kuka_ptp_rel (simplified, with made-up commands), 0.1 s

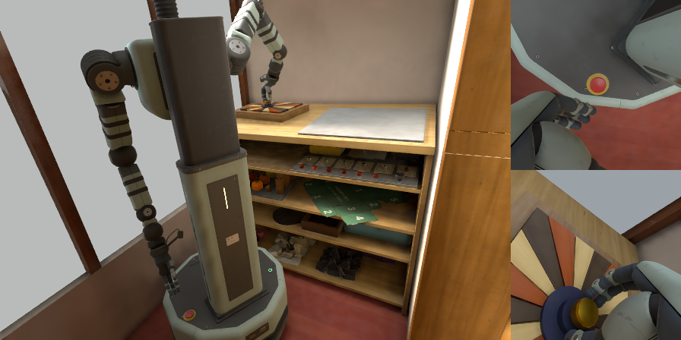R joints 142 36 -57 103 -43 -1 -43, 380 -547 880, -1 -1 -100, 100 -9 -1, 36, tips 13 15 105, 20 63 105, 5 64 106, -8 34 55. L joints 25 3 6 56 4 1 -6, -79 201 419, -92 0 -39, -39 -1 92, 81, tips 13 10 103, 18 -89 104, 3 -90 105, -11 -90 102. Torso joints 691. Base. Camera -874 280 1144, 80 -45 -40, -53 -84 -10

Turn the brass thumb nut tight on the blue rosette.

R: PTP_REL {A1 -2.02, A2 3.36, A3 1.36, A4 -7.34, A5 -4.97, A6 -8.70, A7 -5.22}
R: GRIP(36.2)
